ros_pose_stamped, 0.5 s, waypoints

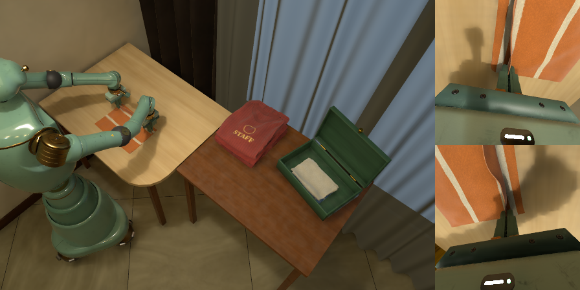R 527 -129 31, -8 1 -100, 100 1 -8, 2. L 521 126 32, -7 -1 -100, -100 0 7, 2. Base. Camera -76 -1120 1615, 41 34 -84, 66 -75 2
right_pose: {position: {x: 0.5270, y: -0.1289, z: 0.0311}, orientation: {x: -0.705, y: -0.708, z: 0.026, w: 0.032}}
right_gripper: {position: 0.0019}
left_pose: {position: {x: 0.5210, y: 0.1262, z: 0.0315}, orientation: {x: 0.708, y: -0.706, z: -0.024, w: 0.028}}
left_gripper: {position: 0.0020}
base: {forward: 0.0000, left: 0.0000, turn_left: 0.000}

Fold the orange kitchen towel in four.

right_pose: {position: {x: 0.5315, y: -0.1287, z: 0.0212}, orientation: {x: -0.705, y: -0.708, z: 0.026, w: 0.029}}
right_gripper: {position: 0.0000}
left_pose: {position: {x: 0.5260, y: 0.1264, z: 0.0223}, orientation: {x: 0.708, y: -0.706, z: -0.024, w: 0.026}}
left_gripper: {position: 0.0000}
base: {forward: 0.0002, left: 0.0000, turn_left: 0.000}
